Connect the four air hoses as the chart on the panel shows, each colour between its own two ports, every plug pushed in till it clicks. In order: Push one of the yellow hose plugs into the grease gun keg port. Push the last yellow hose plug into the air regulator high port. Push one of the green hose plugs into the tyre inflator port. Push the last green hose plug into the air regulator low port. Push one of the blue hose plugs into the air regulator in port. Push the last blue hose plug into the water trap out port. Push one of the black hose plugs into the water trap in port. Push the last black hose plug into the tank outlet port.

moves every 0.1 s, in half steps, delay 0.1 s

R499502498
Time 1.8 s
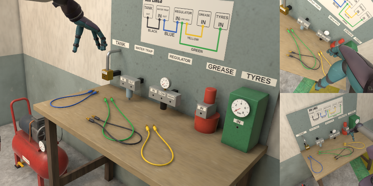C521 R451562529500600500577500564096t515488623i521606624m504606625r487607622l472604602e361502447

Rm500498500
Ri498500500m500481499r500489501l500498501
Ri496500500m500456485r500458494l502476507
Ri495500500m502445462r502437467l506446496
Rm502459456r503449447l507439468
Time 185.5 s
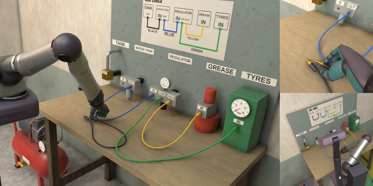C521 R449664579463590522551500586011t515528624i515565625m507544574r490540566l478539559e437552487

R499510504500512500500
R499512506500512500500
R499512504500510500500
R499510504
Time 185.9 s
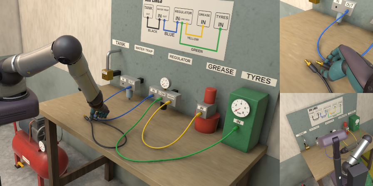C521 R450665579464590524555500583011t515528624i515565625m507544574r490540566l478539559e438554486

hold
hold
hold
Rt500505500i500498501
R496506499498500500500i500497501
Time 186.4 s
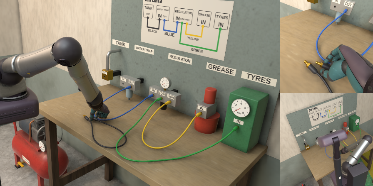C521 R450666580465590525556500583010t515528624i516564625m507544574r490540566l478539559e438555485

Rt500505500i500497500
Rt500504500i500494500
Rt499504500i500493500
Rt500505499i501493498
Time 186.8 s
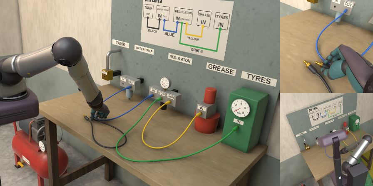C521 R450666580465590524556500583005t515533624i516562626m507544574r490540566l478539559e438555485

Rt501516495i503483494m500500497r500500498l501500498
Rt502525491i504476490r500500497
Rt502526490i504474489m500500497l501500497
Rm500500497r500500497
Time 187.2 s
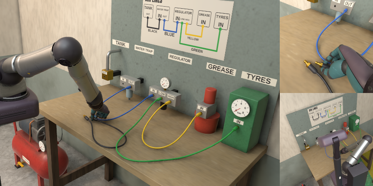C521 R450666580465590524556500583002t515534625i518559626m507544572r490540564l479539558e438555486

Rm500500497r500500497l501500498
Rm500500497r500500497l500500498
hold
R498504500m500500497r500500497l500500498
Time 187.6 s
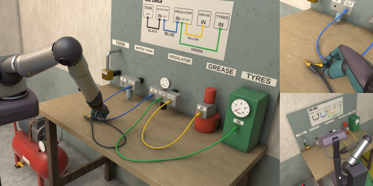C521 R450666580464590524556500583002t514535625i518559626m507544568r490540560l479539554e438555486

hold
Rm500500497r500501497l500501498
hold
R498502500m500501498l500501499
R498490500m500501498r499501499l500501499
R498474501500502498500
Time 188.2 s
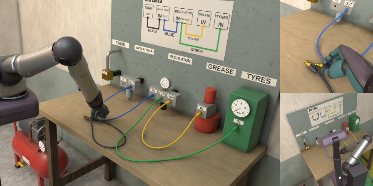C521 R450666580464590524556500583002t514535625i518559626m507544564r491541557l479540552e438555486

R497452505500512498500
R498432510498524500500r500502499l500501499
R500408515498542500500
R499392518499556498500
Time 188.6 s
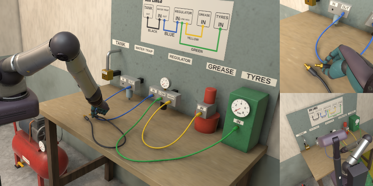C521 R450660580466591526561500580002t512535624i518558626m507545563r490542556l478541551e435549486

R499392527499568498500e448424511
R501400535497576497500e462434529
R504420550496580499500e488448557
R507438562496582499500
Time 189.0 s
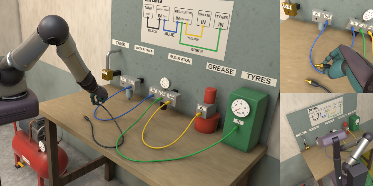C521 R451643585478591534584500555002t511535624i518558626m507545563r490543556l478542550e426536487

R510458575496582499500
R513474586496582499500t507525490
R518486600496582499500
R520492608494582499500e561534672
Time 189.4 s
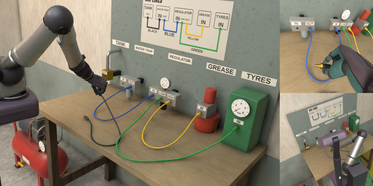C521 R454634596495592539599501512002t511535624i518558626m507545563r490543556l478542550e429531503

R520498616494582500500
R521500621494582500500
R524504626493580502500
R526508626495576503500
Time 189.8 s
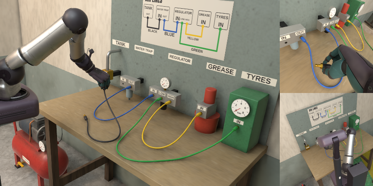C521 R460633613512593536595501468002t511535624i518558626m507545563r490543556l478542550e437536530

R527514614496562501500t508525490
R527520598496544501500
R530526578498526500500
R531532564
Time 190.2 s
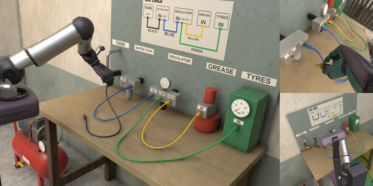C521 R465635633522594527576501435002t512535624i518558626m507545563r490543556l478542550e437549559

R532534552e509564546
R529534540500502498500
R520526526
hold
